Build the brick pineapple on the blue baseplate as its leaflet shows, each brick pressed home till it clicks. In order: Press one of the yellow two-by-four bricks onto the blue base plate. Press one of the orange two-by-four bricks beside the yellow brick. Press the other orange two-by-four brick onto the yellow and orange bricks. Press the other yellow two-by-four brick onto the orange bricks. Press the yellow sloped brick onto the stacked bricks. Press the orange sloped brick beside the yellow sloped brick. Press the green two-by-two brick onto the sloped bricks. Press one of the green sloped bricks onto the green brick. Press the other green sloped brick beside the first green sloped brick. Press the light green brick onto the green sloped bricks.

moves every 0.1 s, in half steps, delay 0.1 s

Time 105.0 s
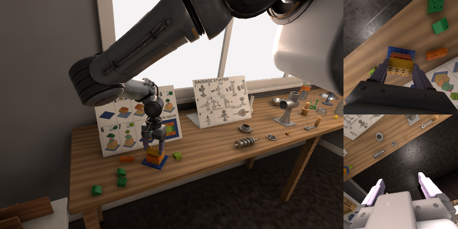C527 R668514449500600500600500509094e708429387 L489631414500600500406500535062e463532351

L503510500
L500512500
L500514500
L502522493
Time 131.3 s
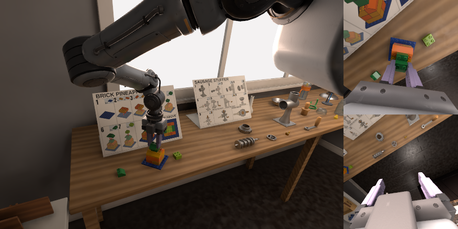C527 R668514449500600500600500509094e708429387 L489624415500600500594500466030e458523356

L502512496
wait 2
L500506497
L500502500
L500500500
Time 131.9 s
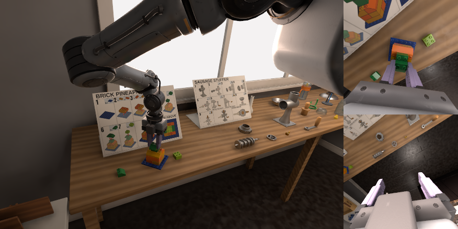C527 R668514449500600500600500509094e708429387 L489624415500600500594500466030e458523356

hold
hold
L500500500500500500517
hold
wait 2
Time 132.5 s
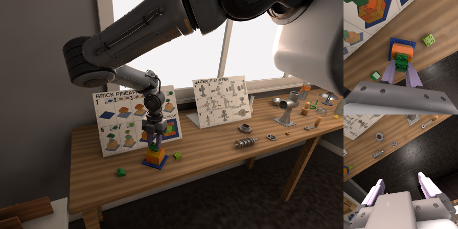C527 R668514449500600500600500509094e708429387 L489624415500600500594500466036e458523356

hold
hold
L500490500
L499470498500502500500
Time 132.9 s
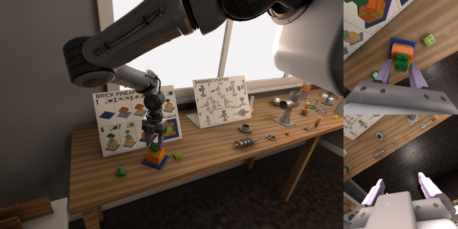C527 R668514449500600500600500509094e708429387 L489624415500600500594500466047e458523356

L477464487500516500500
L444478468500538500500
L424504453500552500500
L423534452500556500500
